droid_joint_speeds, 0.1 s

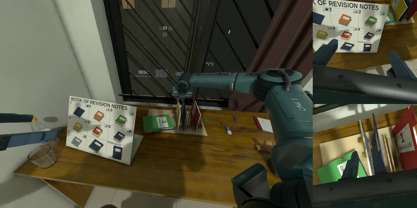R joints 106 53 -117 83 71 -61 -114, 617 -411 946, 48 -26 -84, -49 -87 0, 27. L joints 51 60 -17 135 -92 81 13, 403 175 1113, 54 -56 -63, -75 -67 -5, 110. Torso joints 358. Base. Camera 112 -34 1306, 77 -32 -55, -38 -93 0

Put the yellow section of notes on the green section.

[-0.26, -0.14, 0.01, -0.36, 0.01, 0.25, -0.10, 0.75, 0.00, 0.00, 0.00, 0.00, 0.00, 0.00, 0.00, 0.00, 0.000, 0.000, 0.000, 0.00]
